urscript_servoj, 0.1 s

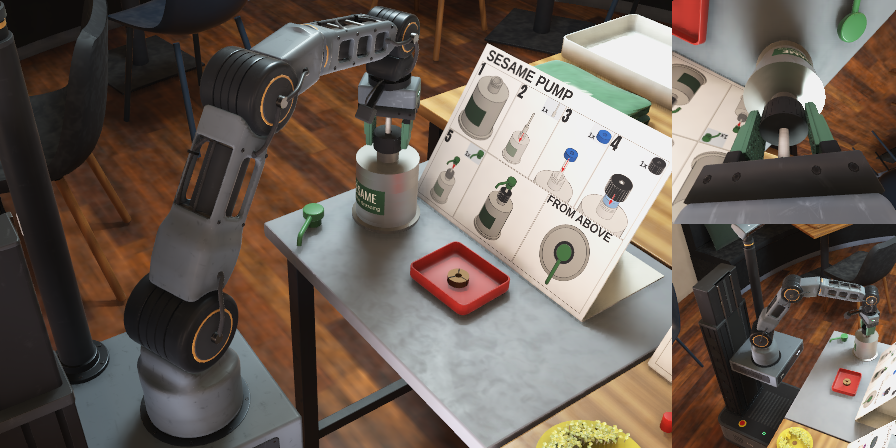R joints -23 26 77 0 76 -21, 525 199 162, 1 -1 -100, -70 71 -1, 49. Torso joints 343. Base. Camera -174 -798 885, 41 69 -60, 86 -52 -1
servoj([-0.4073, 0.4518, 1.3519, -0.0087, 1.3342, -0.3694])
rq_move(122)
set_torso([0.343])
set_base([0.000, 0.000, 0.0000])

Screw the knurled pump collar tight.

servoj([-0.4066, 0.4424, 1.3666, -0.0083, 1.3214, 0.1286])
rq_move(149)
